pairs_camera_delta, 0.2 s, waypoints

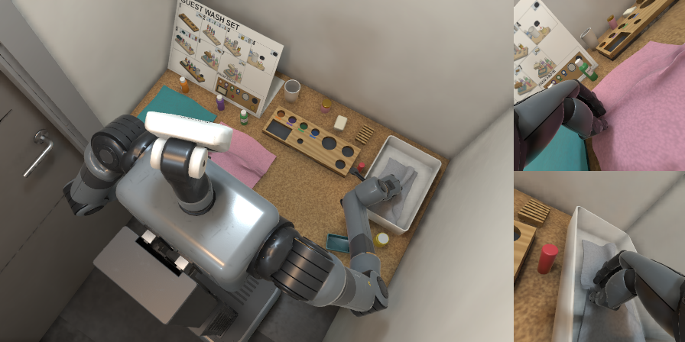R 424 69 1455, 0 36 93, 88 -44 17, 16, tips 17 31 124, 25 64 125, 6 64 124, -14 60 121. L -152 -96 1526, 0 36 93, -62 73 -29, 8, tips 17 -35 123, 25 -58 124, 6 -61 124, -13 -55 121. Base. Camera 1408, 0 -36 -93

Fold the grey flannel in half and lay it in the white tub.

R: position x=-1 y=+1 z=+2 rotation rx=-0.1 ry=-0.2 rz=+0.1 grip=-10 thumb thumb_x=+0 thumb_y=+6 thumb_z=+0 index index_x=-1 index_y=-6 index_z=+0 middle middle_x=+0 middle_y=-5 middle_z=+0 ring ring_x=+1 ring_y=-6 ring_z=+0 | L: position x=-1 y=+2 z=+2 rotation rx=-0.3 ry=-0.2 rz=+0.0 grip=+2 thumb thumb_x=+0 thumb_y=+2 thumb_z=+0 index index_x=+0 index_y=-1 index_z=+0 middle middle_x=+0 middle_y=+1 middle_z=+0 ring ring_x=+0 ring_y=+0 ring_z=+0
